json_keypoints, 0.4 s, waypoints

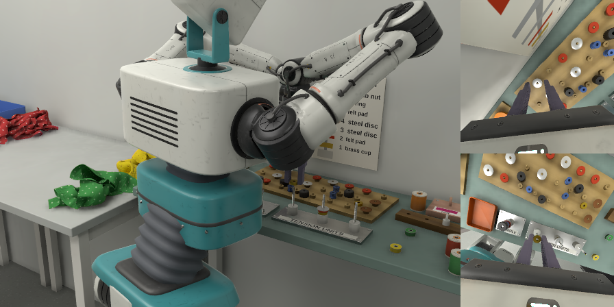R 297 -46 103, 0 0 -100, 45 -89 0, 21. L 485 151 52, 5 1 -100, -45 -89 -3, 38. Base. Camera -616 -873 585, 62 72 -33, 76 -65 0
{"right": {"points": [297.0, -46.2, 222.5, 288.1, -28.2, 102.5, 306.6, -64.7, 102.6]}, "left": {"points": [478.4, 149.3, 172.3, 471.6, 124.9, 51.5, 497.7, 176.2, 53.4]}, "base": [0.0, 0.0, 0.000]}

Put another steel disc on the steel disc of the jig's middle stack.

{"right": {"points": [295.9, -46.8, 204.4, 288.2, -31.5, 84.4, 303.9, -62.6, 84.5]}, "left": {"points": [478.5, 149.3, 168.2, 471.8, 124.9, 47.4, 497.8, 176.1, 49.3]}, "base": [-0.1, 0.0, 0.000]}
